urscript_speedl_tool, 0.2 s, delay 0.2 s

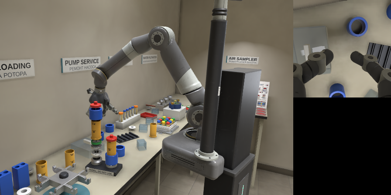R -278 420 1287, -14 96 23, 65 -8 75, 29, tips 0 -28 175, 30 125 157, 0 25 178, -30 125 157. Base. Camera 595, 1 22 98, 100 -3 0

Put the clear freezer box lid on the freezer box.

speedl(in_tool([-0.022, -0.138, -0.052, 0.11, 0.13, -0.14]), a=5)
rq_move(206)
set_thumb([0.000, 0.000, 0.000])
set_index([0.000, 0.000, 0.000])
set_middle([0.000, 0.000, 0.000])
set_ring([0.000, 0.000, 0.000])
set_base([0.000, 0.000, 0.00])
